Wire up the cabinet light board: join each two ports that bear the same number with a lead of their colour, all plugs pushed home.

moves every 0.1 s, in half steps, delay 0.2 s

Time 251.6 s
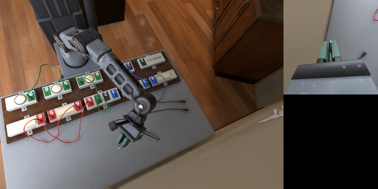C565 R497662268463567435431527567011e460632362

R519370491481476471500
R515366492477478472500
R515368492474478474500
R514366494472478475500
R512368495472480475500
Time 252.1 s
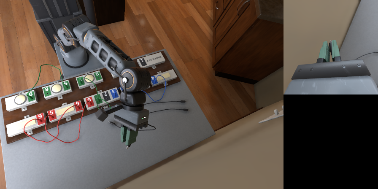C565 R502626266497559419430556544011e453622368

R509374497471482477500
R507392496472484481500
R506422495477488487500
R503452497486494492500
R502478499493498496500
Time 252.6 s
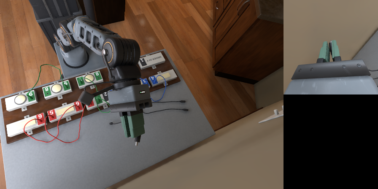C565 R505593265522535409438577515011e451621367

hold
hold
hold
hold
hold
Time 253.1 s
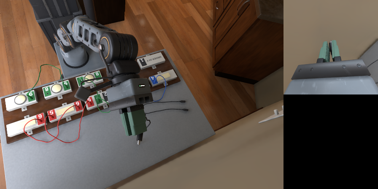C565 R505589265525530408440580510011e451622366

hold
hold
hold
hold
hold
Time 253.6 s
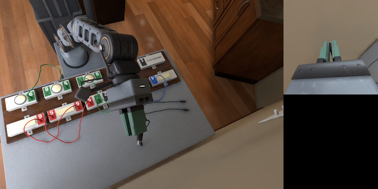C565 R505589265524530408440580510011e451622366

hold
hold
hold
hold
hold
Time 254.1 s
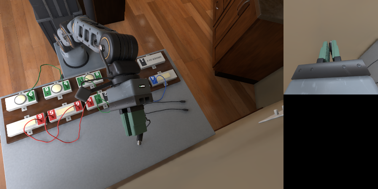C565 R505589265524530408440580510011e451622366

hold
hold
hold
hold
hold
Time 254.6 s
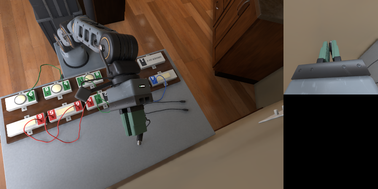C565 R505589265524530408440580510011e451622366

hold
R490502499504504493500
R480508498509508484500
R461514499515518469500
R444520498521528458500
R435526499523534451500
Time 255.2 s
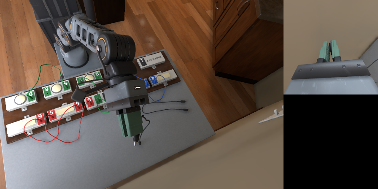C565 R502590265523532408448584516011e449621367

R431530500523536444500
R432532503521538444500
R441538509522538448500
R466558523524532455500
R489576543524526461500
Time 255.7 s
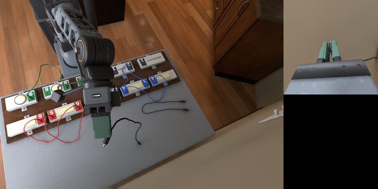C565 R485598265512542410504590543011e440613375

R514586565526520468500
R532588581527516473500
R545582595527512473500
R551570603523510471500
R555560608521508473500
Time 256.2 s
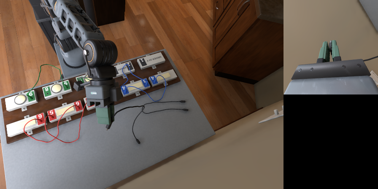C565 R487620281510559420541571557011e433607387

R557556611520508475500
R559556611522508475500
R557554611522506475500
R559554611521506477500
R559554611521508479500
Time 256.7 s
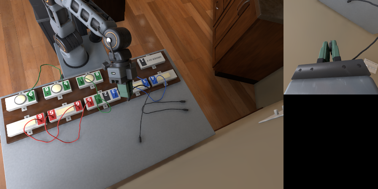C565 R502637311520569431561546564010e428603399

R557556611520508481500
R552556612520508481500
R539556614522508484500
R521560613523510486500
R494564611522512488500
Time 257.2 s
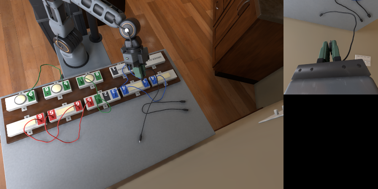C565 R516652341529576442573521565011e426603404

R474566609522514490500
R462568608521516494500
R458574604520514497500
R462580593516514501500
R466584580515514505500
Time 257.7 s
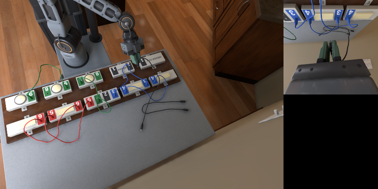C565 R511671371530584454582502557011e418602408

R475580557511510505500
R482570539507508506500
R490548520
R498526506
R500510500
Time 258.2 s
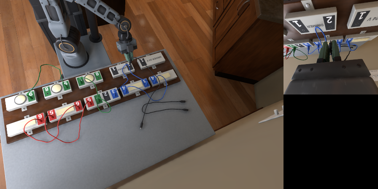C565 R503691388522589459588500548011e420602408

hold
R500500500
hold
R502502501
R502516501
R504532501
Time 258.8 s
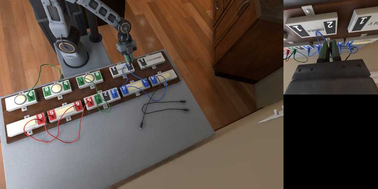C565 R503694388522589460588500548011e422602408

R504534501
R500528500
R498522499
R500518500
R500516500
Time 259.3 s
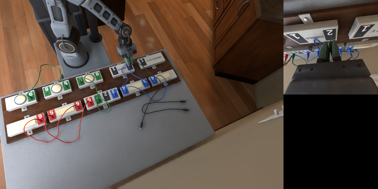C565 R504701388522589460588500548011e428603408

R500516500
R500512500502500501500
hold
hold
hold
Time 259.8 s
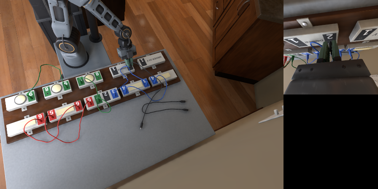C565 R504704388523589459588500548011e430603408

R499510502502512501500
R499514502502524501500
R501516502501528502500
R499518502503524503500
R498518499504504501500
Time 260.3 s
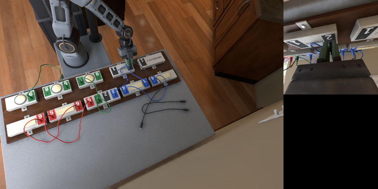C565 R504704388518588456593499538011e432603408

R496518499504484501500
R496516499504474501500
R496516499503474503500
R496516501503484503500
R498516501
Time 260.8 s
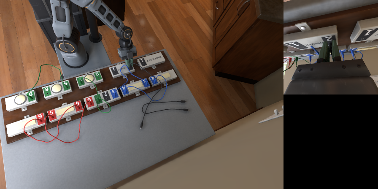C565 R504705388521588458590499544011e433604408

hold
R498516501503498503500
hold
R498514501503498503510
R498508501
R498502501
R498500501503500503500
